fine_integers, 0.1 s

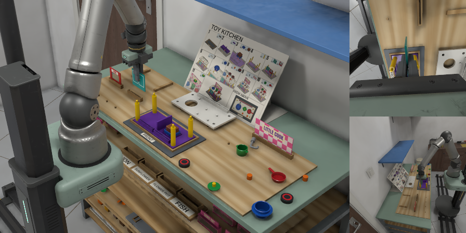R 427 243 164, 1 1 -100, 100 1 1, 3. Base. Camera -540 -1154 1094, 53 65 -55, 77 -64 0
42656,24332,16386,22053,22326,212,286,0,0,0

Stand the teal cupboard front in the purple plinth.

40059,18970,18186,22057,22336,85,4,-1,17,1
